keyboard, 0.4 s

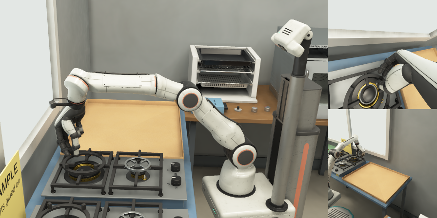R -327 761 1398, 25 93 -26, -64 36 67, 24, tips 21 44 176, 33 89 178, 9 89 178, -14 58 89, -31 56 80. Base. Camera 1676, 1 38 93, 100 -3 0

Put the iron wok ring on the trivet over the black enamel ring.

> d13 r58 w3 z22 thumb 0 -11 0 index 0 11 0 middle -1 11 0 ring 0 0 5 little 0 0 4
